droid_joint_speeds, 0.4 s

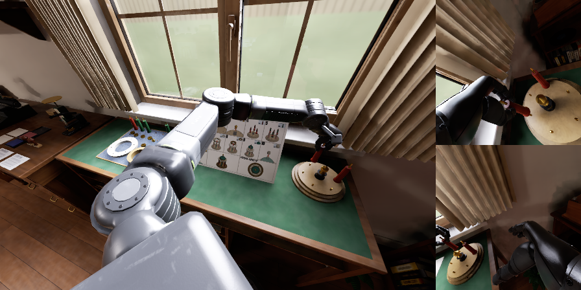R joints 69 50 -62 78 -78 41 -146, 629 -198 198, 1 80 -60, 100 -4 -4, 96, tips 15 -12 123, 21 106 124, 4 106 125, -13 107 122, -28 104 102. L joints 94 37 -97 77 72 -43 22, 660 172 150, 13 3 -99, -89 44 -10, 10, tips 15 -31 124, 24 -55 126, 6 -56 125, -10 -43 56, -22 -42 51. Torso joints 273. Base. Head 54 41. Camera 72 67 589, 41 61 -68, 80 -59 -5

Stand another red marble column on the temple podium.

[0.01, 0.00, 0.00, 0.00, 0.00, 0.01, 0.01, 0.00, 0.000, 0.000, 0.000, 0.000, 0.000, 0.000, 0.000, 0.000, 0.000, 0.000, 0.000, 0.000, 0.000, 0.000, 0.000, 0.00, -0.01, -0.08, -0.01, -0.01, 0.07, 0.04, 1.00, 0.000, 0.000, 0.000, 0.000, 0.000, 0.000, 0.000, 0.000, 0.000, 0.000, 0.000, 0.000, 0.000, 0.000, 0.000, -0.003, 0.000, 0.000, 0.000, 0.00, 0.00]
